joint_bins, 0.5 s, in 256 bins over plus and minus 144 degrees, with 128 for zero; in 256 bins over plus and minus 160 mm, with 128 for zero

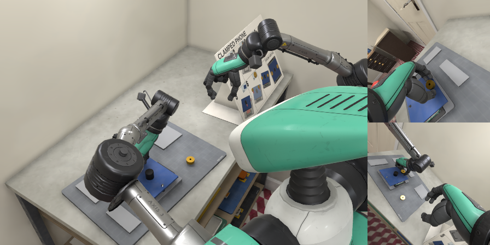R joints 124 64 -73 117 -81 82 -154, 467 -160 250, 1 0 -100, 84 54 1, 34, tips 15 22 124, 24 71 125, 6 72 125, -10 41 66, -21 39 60. L joints 126 12 -114 80 95 -107 147, 561 96 62, 1 0 -100, -4 -100 0, 31, tips 15 -24 124, 24 -70 125, 6 -70 126, -10 -40 66, -22 -39 59. Torso joints 152. Base. Camera -58 425 795, 59 -49 -64, -65 -76 -1

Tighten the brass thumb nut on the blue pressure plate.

128 128 128 128 128 128 128 90 128 128 128 128 128 128 128 128 128 128 128 128 128 128 128 127 124 126 117 138 124 139 21 128 122 127 128 132 127 128 133 127 128 128 127 129 128 127 127 128 128 128
